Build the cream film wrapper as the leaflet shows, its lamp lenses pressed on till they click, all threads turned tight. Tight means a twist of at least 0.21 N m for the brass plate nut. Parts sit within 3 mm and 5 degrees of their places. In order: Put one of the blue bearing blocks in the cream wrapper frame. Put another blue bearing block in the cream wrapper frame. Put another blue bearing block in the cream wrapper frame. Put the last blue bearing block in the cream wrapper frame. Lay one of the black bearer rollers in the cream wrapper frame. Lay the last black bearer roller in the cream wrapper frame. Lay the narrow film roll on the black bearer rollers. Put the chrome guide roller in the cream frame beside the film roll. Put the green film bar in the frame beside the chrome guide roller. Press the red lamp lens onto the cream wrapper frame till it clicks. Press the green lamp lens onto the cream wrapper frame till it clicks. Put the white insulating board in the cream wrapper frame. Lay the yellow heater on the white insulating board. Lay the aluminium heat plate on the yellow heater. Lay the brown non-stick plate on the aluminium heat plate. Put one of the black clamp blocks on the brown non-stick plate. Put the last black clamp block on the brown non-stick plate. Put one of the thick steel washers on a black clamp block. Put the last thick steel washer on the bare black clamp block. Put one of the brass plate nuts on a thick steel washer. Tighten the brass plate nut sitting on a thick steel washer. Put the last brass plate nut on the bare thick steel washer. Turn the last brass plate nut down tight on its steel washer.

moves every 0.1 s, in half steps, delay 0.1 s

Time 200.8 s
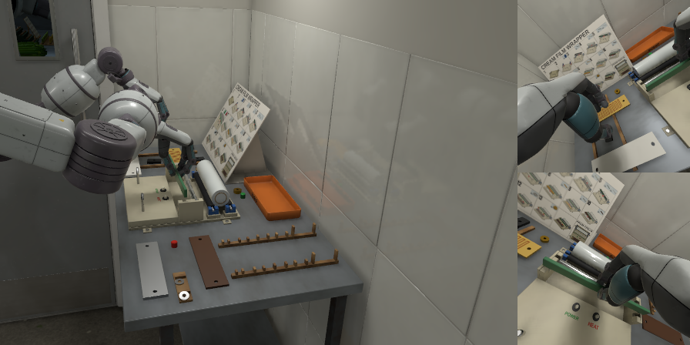C523 R444641580501600500596499529002t521546653i534568655m508570654e429582457 L410626642500600500405499470041t521472653i533411654m509411654e294632610

hold
hold
R499502497500502500500
R499504497501504498500
R500506500499504497500
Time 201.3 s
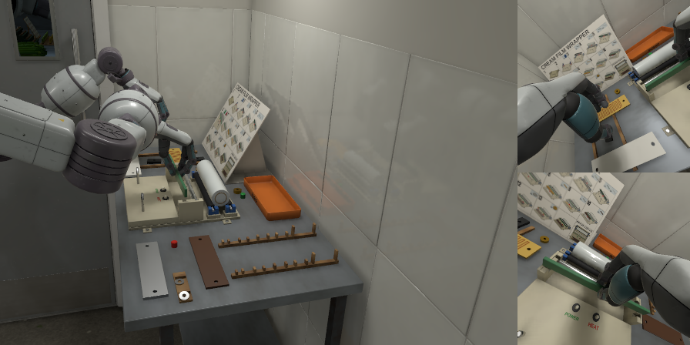C523 R444641580501600500596499529002t521546653i534568655m508570654e429582457 L410626643500600500405499470041t521472653i533411654m509411654e294632610

R500504500498504499500
R500506500500504500500
R500510500
R499510497
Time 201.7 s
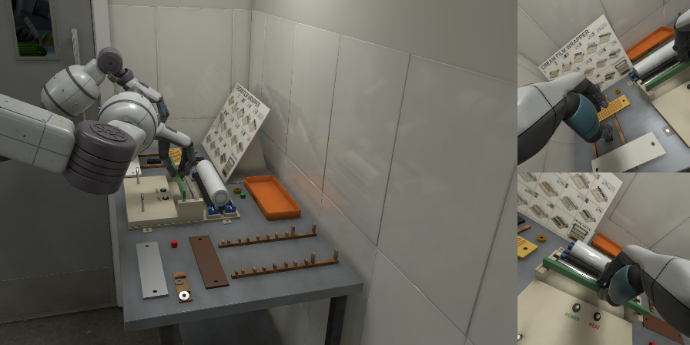C523 R444643580502600500597498526002t521546653i534568655m508570654e428583458 L410626643500600500405499470041t521472653i533411654m509411654e294632610

R500506496
R500504500
R499504506
Rt503523491i496486494
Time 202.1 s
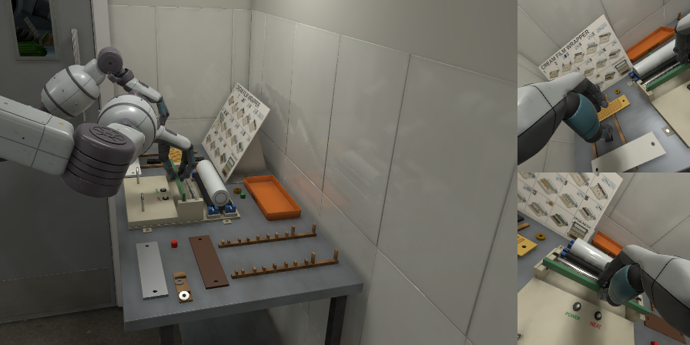C523 R444645580502600500597498526002t521546653i534568655m508570654e428584457 L410626642500600500405499470041t521472653i533411654m509411654e294632610

R499502502
R500504500
R501506498
R499506497
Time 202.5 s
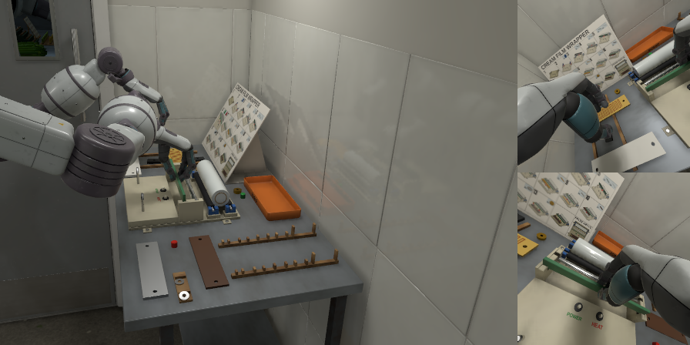C523 R444645580502600500597498526002t521546653i533568655m508570654e427585458 L410626643500600500405499470041t521472653i533411654m509411654e294632610

R499508497
R500508500
R500510500
R500508500
